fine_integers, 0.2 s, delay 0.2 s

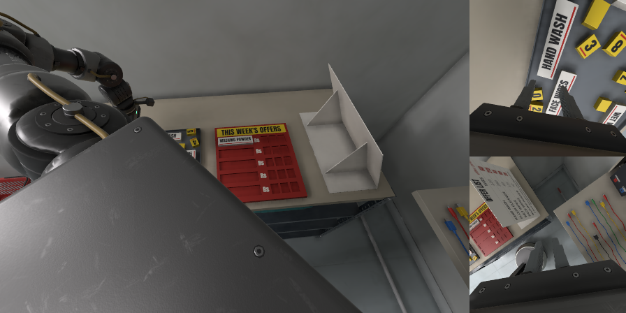R 624 -274 470, 23 19 -96, 47 -88 -6, 20. L 210 695 75, 0 0 -100, -60 -80 0, 47. Base. Head 44 58. Camera 100 48 720, 38 37 -85, 70 -72 0
62390,-27358,47018,-29008,-7054,-4074,2015,21021,69489,7496,29771,-9961,18,4706,0,0,0,7698,10069

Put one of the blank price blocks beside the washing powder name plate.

62380,-27366,47037,-29014,-7053,-4071,2015,13972,76913,7077,29895,-9650,99,4706,13,1,0,7674,10062
